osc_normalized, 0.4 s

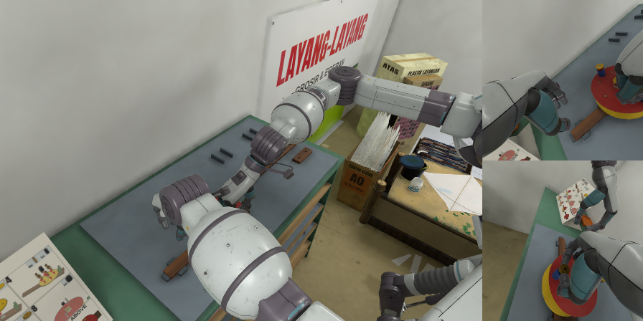R 720 220 953, 0 0 -100, 56 83 0, 7, tips 21 38 133, 30 75 134, 9 55 88. L 833 373 1002, -1 0 -100, -89 45 1, 34, tips 21 -31 153, 34 -85 154, 9 -86 154. Base. Camera 499 808 1677, 27 -73 -63, -92 -39 7

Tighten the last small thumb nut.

[0.000, 0.000, 0.000, 0.000, 0.000, 0.000, 0.80, -0.007, -0.059, 0.012, -0.012, 0.072, 0.017, 0.000, 0.000, 0.000, 0.000, 0.000, 0.000, 0.000, 0.000, 0.000, 0.43, 0.000, 0.000, 0.000, 0.000, 0.000, 0.000, 0.000, 0.000, 0.000, 0.000, 0.000, 0.000]
